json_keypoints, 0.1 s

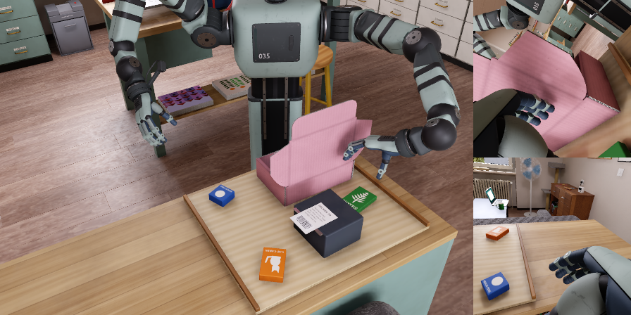R 455 -292 1050, 12 66 -75, 98 -18 0, 72, tips 13 -3 105, 18 81 105, 3 82 105, -10 82 102. L 530 212 989, -3 -35 -94, 57 77 -30, 76, tips 13 5 104, 18 -84 106, 3 -84 105, -10 -84 102. Base. Camera 1405 -26 1683, -79 -7 -60, -5 100 -5
{"right": {"points": [440.8, -370.8, 1139.9, 409.4, -283.8, 1050.7, 499.9, -300.2, 1050.3], "thumb": [12.6, -3.0, 104.8], "index": [17.7, 81.4, 105.5], "middle": [3.4, 81.7, 105.2], "ring": [-10.5, 82.3, 102.2]}, "left": {"points": [533.5, 254.2, 1100.9, 557.5, 248.8, 974.0, 503.0, 175.2, 1003.3], "thumb": [12.8, 5.1, 104.5], "index": [17.7, -83.5, 105.6], "middle": [3.4, -83.7, 105.3], "ring": [-10.5, -84.4, 102.1]}, "base": [0.0, 0.0, 0.000]}

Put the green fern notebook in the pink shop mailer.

{"right": {"points": [440.7, -371.4, 1139.7, 409.3, -284.1, 1050.8, 500.0, -300.4, 1050.4], "thumb": [12.7, -3.4, 104.8], "index": [17.6, 81.1, 105.3], "middle": [3.4, 81.9, 105.2], "ring": [-10.5, 82.4, 102.3]}, "left": {"points": [532.2, 238.9, 1099.1, 569.8, 239.9, 975.5, 505.9, 170.4, 992.7], "thumb": [12.8, 5.3, 104.4], "index": [17.7, -83.0, 105.3], "middle": [3.4, -83.5, 105.3], "ring": [-10.5, -84.2, 102.2]}, "base": [0.1, 0.0, 0.000]}
